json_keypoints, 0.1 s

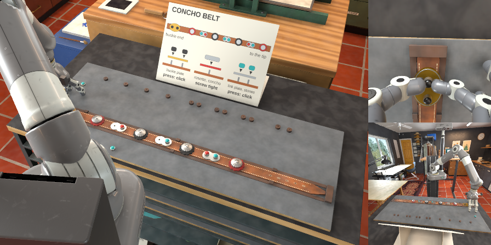R 578 281 35, 0 0 -100, 94 -33 0, 8, tips 0 -18 158, 30 95 176, 0 13 160, -30 95 176. Base. Camera -344 -231 958, 69 5 -73, 7 -100 1
{"arm": {"points": [578.0, 281.1, 155.5, 565.2, 285.2, 35.4, 591.5, 276.0, 35.5], "thumb": [0.0, -18.3, 158.4], "index": [30.3, 95.5, 175.7], "middle": [0.0, 12.9, 160.3], "ring": [-30.3, 94.6, 176.2]}, "base": [0.0, 0.0, 0.000]}

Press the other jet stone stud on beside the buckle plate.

{"arm": {"points": [578.0, 281.1, 149.3, 568.9, 284.0, 29.3, 587.8, 277.4, 29.4], "thumb": [0.0, -11.4, 154.4], "index": [30.3, 95.1, 175.9], "middle": [0.0, 2.9, 155.2], "ring": [-30.3, 94.3, 176.3]}}
